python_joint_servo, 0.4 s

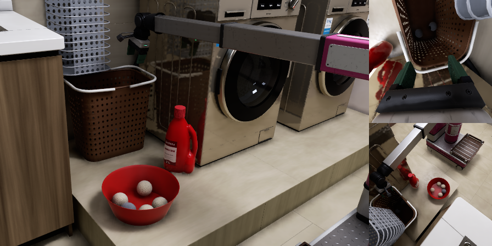R joints 83 87 355 344 2 -71 93, 103 -1279 507, 6 -27 -96, 5 -96 28, 72. Camera 1031 156 965, -60 -68 -42, -77 64 7
arm.servo_j([1.447, 1.518, 0.355, 0.344, 0.028, -1.234, 1.631])
arm.gripper.move(0.072)

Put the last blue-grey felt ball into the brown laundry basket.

arm.servo_j([1.406, 1.535, 0.324, 0.313, 0.072, -1.365, 1.867])
